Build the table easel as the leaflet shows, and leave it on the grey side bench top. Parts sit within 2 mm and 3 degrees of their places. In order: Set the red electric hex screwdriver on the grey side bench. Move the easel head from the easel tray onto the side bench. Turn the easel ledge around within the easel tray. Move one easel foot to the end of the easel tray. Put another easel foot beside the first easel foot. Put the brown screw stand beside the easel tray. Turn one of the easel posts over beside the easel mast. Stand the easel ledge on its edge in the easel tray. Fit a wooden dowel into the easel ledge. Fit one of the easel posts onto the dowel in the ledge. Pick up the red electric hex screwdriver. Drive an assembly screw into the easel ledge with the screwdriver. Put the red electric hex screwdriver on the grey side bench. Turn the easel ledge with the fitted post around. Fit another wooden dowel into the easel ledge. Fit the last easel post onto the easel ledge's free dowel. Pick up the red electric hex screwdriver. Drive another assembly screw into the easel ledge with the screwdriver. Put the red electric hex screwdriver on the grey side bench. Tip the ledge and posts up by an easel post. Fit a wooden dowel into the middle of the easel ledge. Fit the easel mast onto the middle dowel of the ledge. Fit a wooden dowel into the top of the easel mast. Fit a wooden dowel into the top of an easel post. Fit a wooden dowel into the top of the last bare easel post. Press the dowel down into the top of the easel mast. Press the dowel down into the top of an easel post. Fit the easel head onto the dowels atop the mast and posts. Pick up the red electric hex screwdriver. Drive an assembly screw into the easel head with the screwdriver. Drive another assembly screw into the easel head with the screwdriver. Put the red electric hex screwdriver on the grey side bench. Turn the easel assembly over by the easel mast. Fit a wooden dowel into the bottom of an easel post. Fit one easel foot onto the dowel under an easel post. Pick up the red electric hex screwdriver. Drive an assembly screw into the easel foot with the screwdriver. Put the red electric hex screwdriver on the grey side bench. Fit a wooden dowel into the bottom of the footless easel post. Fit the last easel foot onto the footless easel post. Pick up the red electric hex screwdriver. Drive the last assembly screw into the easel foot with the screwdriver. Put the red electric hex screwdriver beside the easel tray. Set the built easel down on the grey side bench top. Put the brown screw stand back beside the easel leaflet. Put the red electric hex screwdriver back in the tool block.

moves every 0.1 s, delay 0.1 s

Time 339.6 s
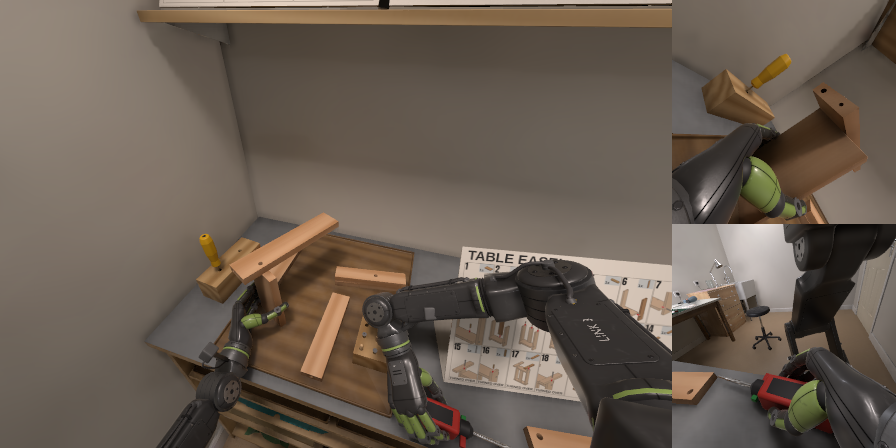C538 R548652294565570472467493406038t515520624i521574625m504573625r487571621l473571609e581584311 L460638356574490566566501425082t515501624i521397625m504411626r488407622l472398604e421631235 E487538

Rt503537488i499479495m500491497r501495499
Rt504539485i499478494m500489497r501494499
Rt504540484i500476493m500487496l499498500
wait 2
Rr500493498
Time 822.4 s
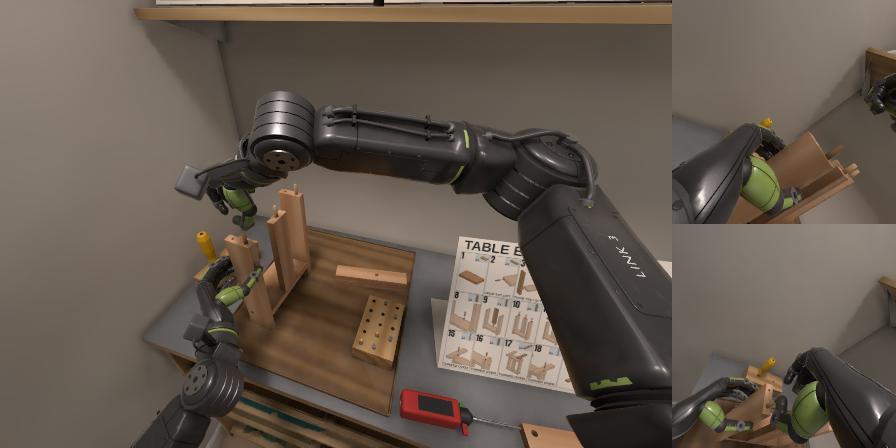C538 R455569339487599508425485564008t518530606i518564608m506543574r490540566l478539559e556539320 L452601345543499590590501457053t515487624i520419625m504419625r488419622l473424609e412628234 E487538

R497501500488513500500
R498501501489511500500
R499500500491509500500
R500500500494506500500
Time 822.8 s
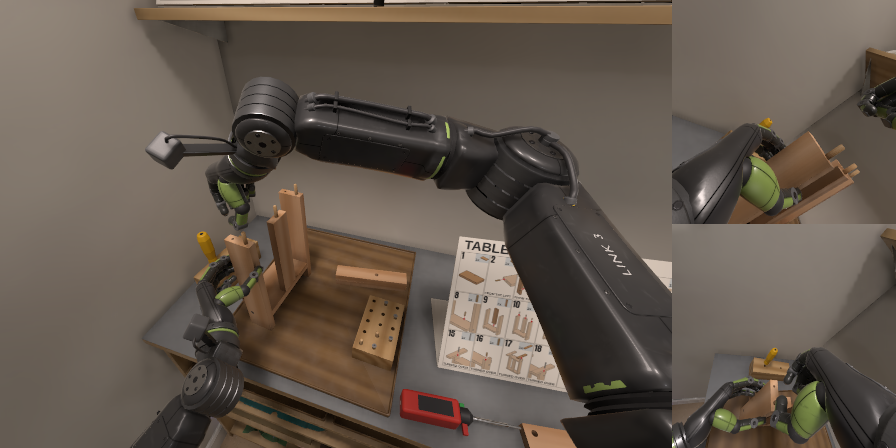C538 R454570339488599494437497578008t518530606i518564608m506543574r490540566l478539559e552538320 L452601345543499590590501457053t515487624i520419625m504419625r488419622l473424609e412628234 E487538

R500499499497503500500e498497499
R500499499
hold
R501499500500500500500
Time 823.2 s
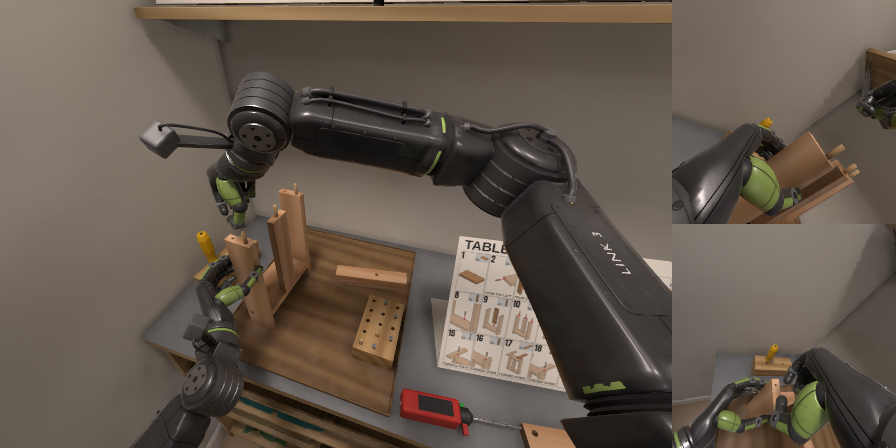C538 R454570339487599491439500579008t518530606i518564608m506543574r490540566l478539559e551537320 L452601345543499590590501457053t515487624i520419625m504419625r488419622l473424609e412628234 E487538

hold
hold
Rt502501501i500502501
Rt522512503i498515508m499499511r500501503l500500501 Lt503448480i500532492r500508499
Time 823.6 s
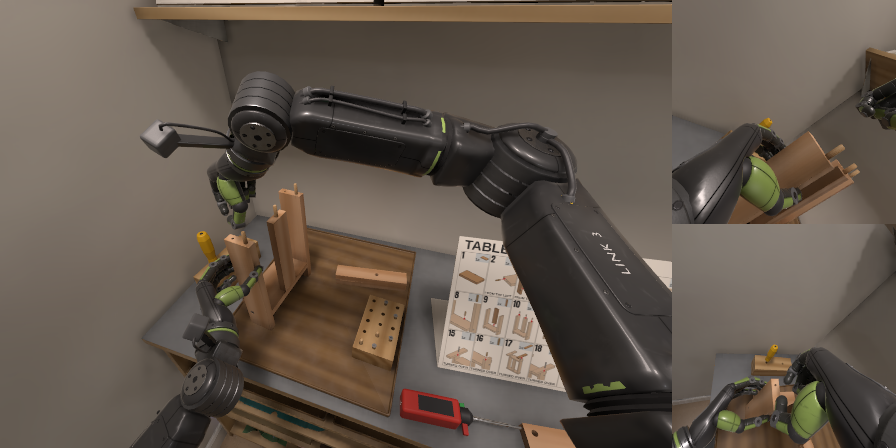C538 R454570339487599491439500579008t518530606i518564608m506543574r490540566l478539559e551537320 L452601345543499590590501457053t515487624i520419625m504419625r488419622l473424609e412628234 E487538

Rt541530496i500544509m497525543r499506530l500500513
Rt542546483i503564496m497577546r494544554l493519539
Rt522553471i508555484m499606510r489593533l482561538
Rt496547469i508529484m501580482r491591500l481578510
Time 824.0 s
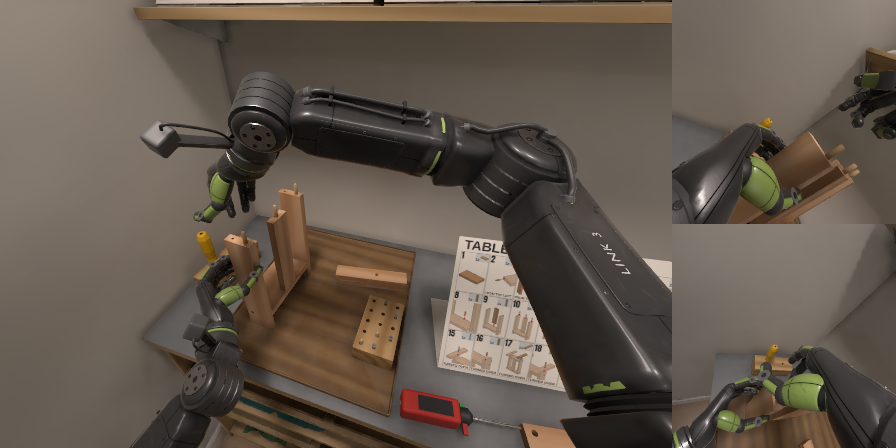C538 R454570339487599491439500579033t568576593i520630609m503618624r481587622l471562602e551537320 L452601345543499590590501457053t515487624i520419625m504419625r487419622l473424609e412628234 E487538

Rt490527481i506510492m501535478r501556477l489556488
Rt493510491i503501499m500503497r503511492l497518490
Rt498497505i500464517m500481513r503493505l498505496
Rt498484516i496417505m500425519r504450519l501483510
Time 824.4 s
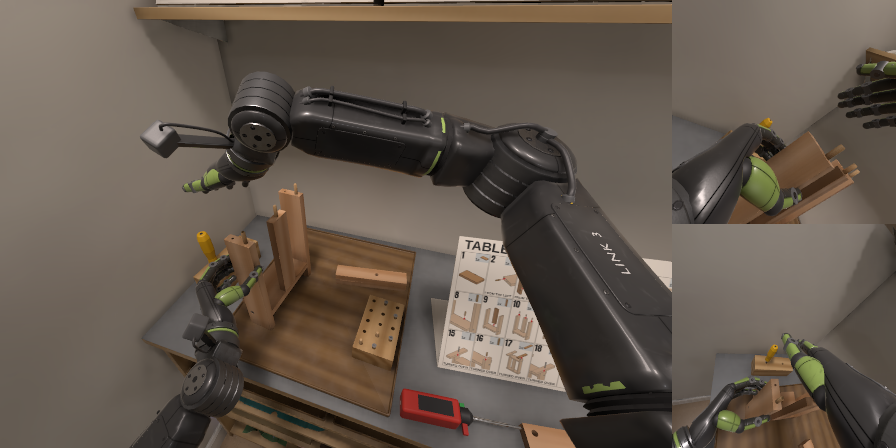C538 R454570339487599491439500579019t559602575i526629609m504644610r482636606l459616591e551537320 L452601345543499590590501457053t515487624i520419625m504419625r487419622l473424609e412628234 E487538

Rt490474523i495412463m501397481r507409494l512441508
Rt479472521i496448446m501421445r507415454l518423476
Rt480480511i499488462m501468448r499456442l514447453
Rt487488505i500500487r501492463l508484459
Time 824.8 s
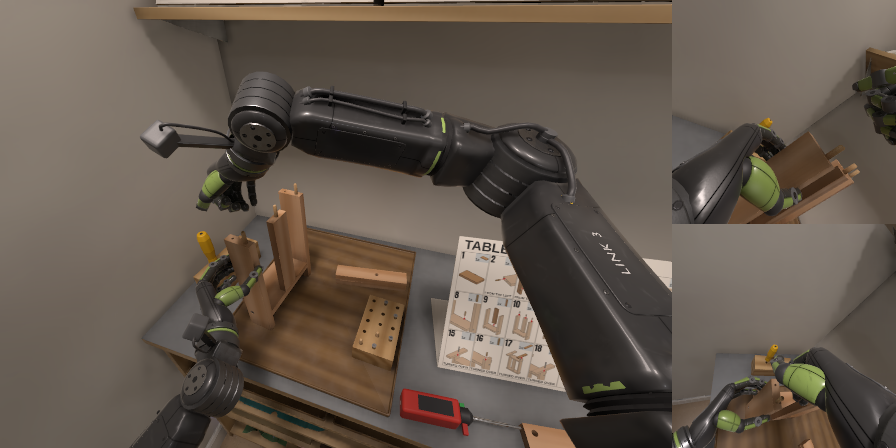C538 R454570339487599491439500579000t539572601i520542567m505540573r489537573l476537572e551537320 L452601345543499590590501457053t515487624i520419625m504419625r487419622l473424609e412628234 E487538

Rt496495501m500500493r501500490
Rt499497502m500501495r501500495l501501495
R501503498t499498500
R501511498
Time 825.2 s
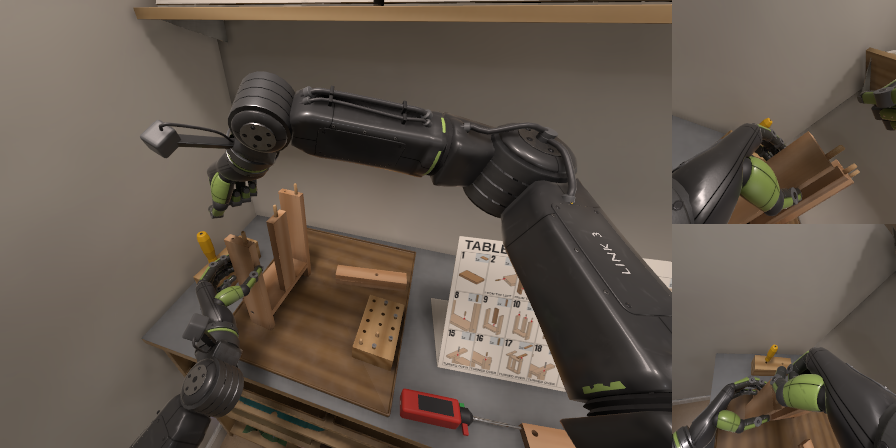C538 R454570339487599491439500579000t535566603i521542564m505540564r490537559l478538555e551538320 L452601345543499590590501457053t515487624i520419625m504419625r487419622l473424609e412628234 E487538

R502519499500501500500
R503523499
R502522499
R501518499
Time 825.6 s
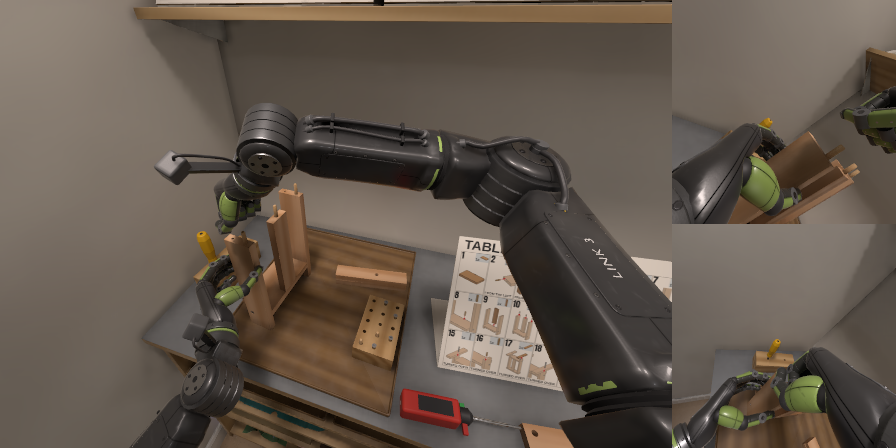C538 R455579339487599491440500580000t535565602i521542564m505540564r491537559l478538554e553543321 L452601345543499590590501457053t515487624i520419625m504419625r487419622l473424609e412628234 E487538

R501513499
R501508499
R501504499
Lt502448479i500532492
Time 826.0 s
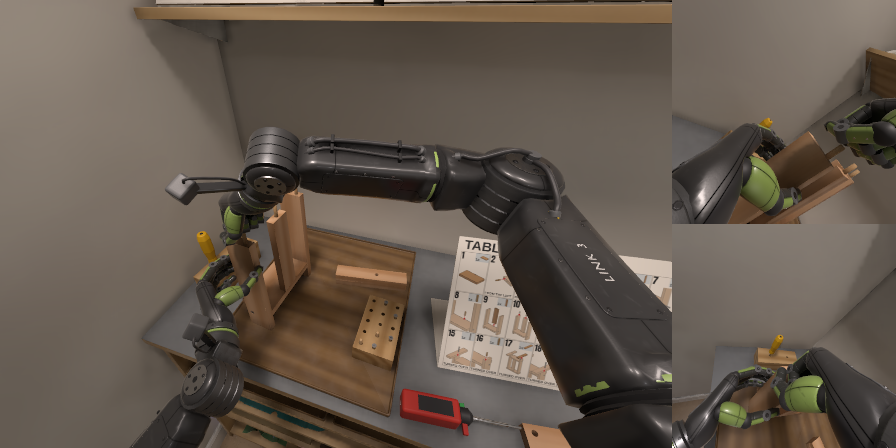C538 R455584339487599491440500580000t535565602i521542564m505540564r491537559l478538554e553545321 L452601345543499590590501457053t515487624i520419625m504419625r487419622l473424609e412628234 E487538

hold
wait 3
R501501499
R501503499
R501504499
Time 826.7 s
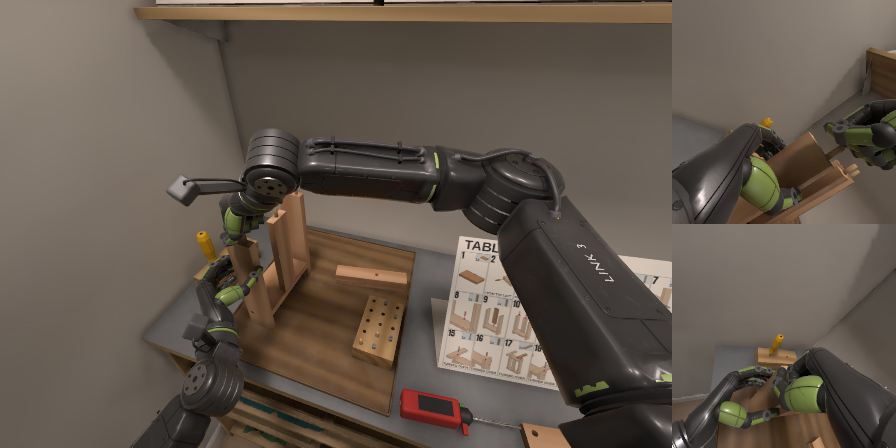C538 R455585339487599491440500580000t535565602i521542564m505540564r491537559l478538554e553546321 L452601345543499590590501457053t514487624i521419625m504419625r487419622l473424609e412628234 E487538

R501504498
R501505498
R501507498e500500500
R501508498
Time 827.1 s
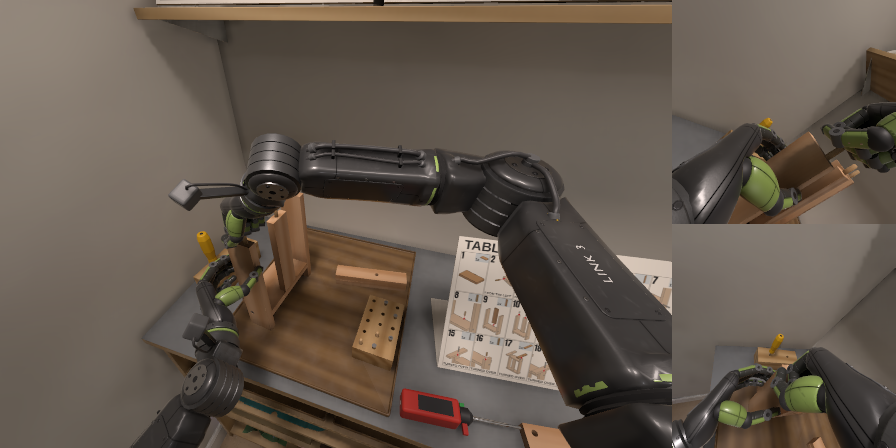C538 R455585339487599492440499580000t535565602i521542564m505540564r491537559l478538554e554546322 L452601345543499590590501457053t514487624i521419625m504419625r487419622l473424609e412628234 E487538

R501509497
R501510497
R502511497
R502513497498500499500m500499501
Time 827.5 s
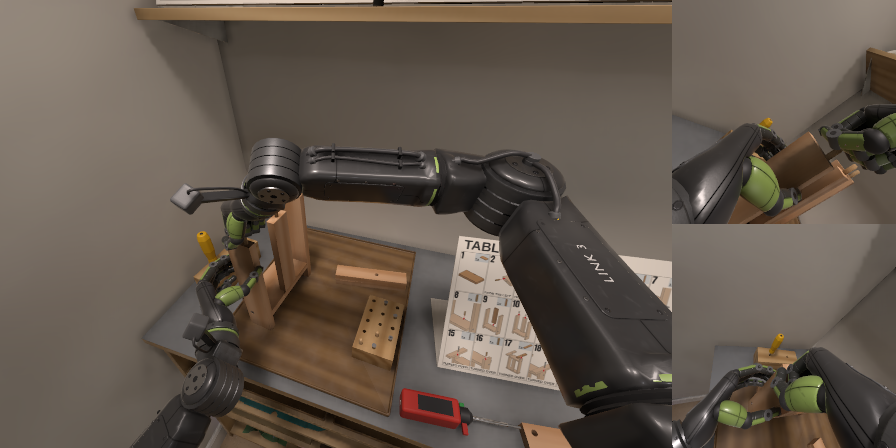C538 R455586339486599492440498580000t535565602i521542564m505541563r491537559l478538554e554546322 L452601345543499590590501457053t514487624i521419625m504419625r487419622l473424609e412628235 E487538

R502514497
R501515496
R502516496
R502517496m500500502
